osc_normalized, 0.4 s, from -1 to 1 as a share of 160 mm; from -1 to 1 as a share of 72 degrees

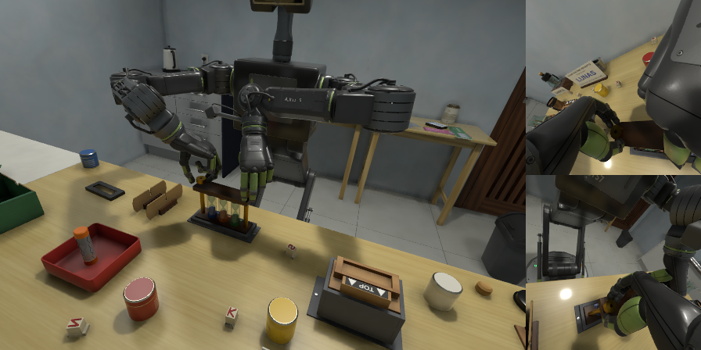R 425 -65 135, 0 0 -100, -70 71 0, 27, tips 15 26 125, 23 67 125, 6 68 125, -10 40 66, -21 39 60. L 427 71 131, -1 0 -100, -89 -46 1, 27, tips 15 -26 124, 24 -67 125, 6 -68 125, -10 -41 66, -22 -39 59. Base. Camera 912 279 466, -83 -29 -48, -37 93 7

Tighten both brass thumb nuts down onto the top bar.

[-0.002, 0.001, -0.006, 0.000, 0.001, -0.007, 0.87, 0.000, 0.028, 0.005, 0.000, -0.024, 0.000, 0.000, -0.031, 0.000, 0.000, 0.000, 0.000, 0.000, 0.000, 0.000, -0.003, 0.001, -0.005, 0.000, 0.000, 0.000, 0.54, 0.001, 0.010, 0.000, 0.000, 0.051, 0.001, 0.006, 0.040, 0.000, 0.000, 0.000, 0.000, 0.000, 0.000, 0.000, 0.000, 0.000, 0.000]
